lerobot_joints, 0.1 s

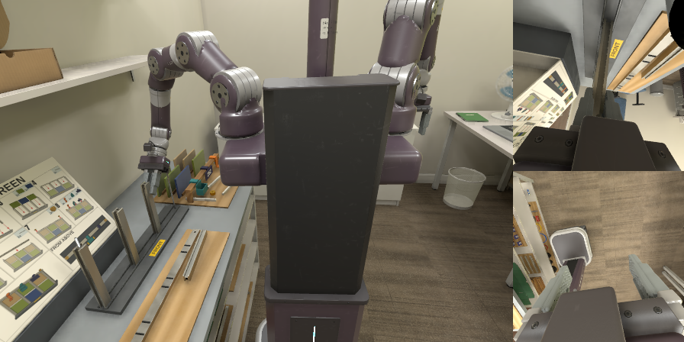R joints 35 19 16 127 0 19 -35, 296 -356 332, 0 0 -100, 0 -100 0, 94. L joints 53 55 36 70 133 -56 160, 153 535 189, -69 8 -72, -11 -99 0, 19. Torso joints 915. Base. Camera -644 83 683, 88 8 -47, 6 -100 -5
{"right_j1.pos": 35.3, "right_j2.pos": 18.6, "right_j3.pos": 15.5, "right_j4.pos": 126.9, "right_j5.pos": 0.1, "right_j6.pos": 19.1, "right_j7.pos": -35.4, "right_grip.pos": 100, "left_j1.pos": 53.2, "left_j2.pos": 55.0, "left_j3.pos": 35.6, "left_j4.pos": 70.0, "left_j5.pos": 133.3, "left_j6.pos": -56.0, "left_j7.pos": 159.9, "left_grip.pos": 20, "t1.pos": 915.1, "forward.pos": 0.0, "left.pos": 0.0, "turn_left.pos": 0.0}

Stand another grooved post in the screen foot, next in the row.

{"right_j1.pos": 35.2, "right_j2.pos": 18.4, "right_j3.pos": 15.5, "right_j4.pos": 127.0, "right_j5.pos": 0.0, "right_j6.pos": 19.2, "right_j7.pos": -35.2, "right_grip.pos": 100, "left_j1.pos": 53.3, "left_j2.pos": 55.0, "left_j3.pos": 35.8, "left_j4.pos": 70.1, "left_j5.pos": 133.4, "left_j6.pos": -55.5, "left_j7.pos": 159.8, "left_grip.pos": 0, "t1.pos": 914.6, "forward.pos": -0.1, "left.pos": 0.1, "turn_left.pos": 0.0}
